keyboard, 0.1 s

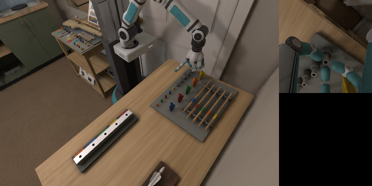R 288 675 754, -1 100 0, 46 0 -89, 22, tips 0 -19 132, 112 -36 130, 11 15 133, -11 15 133, -112 -36 130. Base. Camera 718, -9 76 64, 99 11 0

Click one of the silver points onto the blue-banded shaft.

> f2
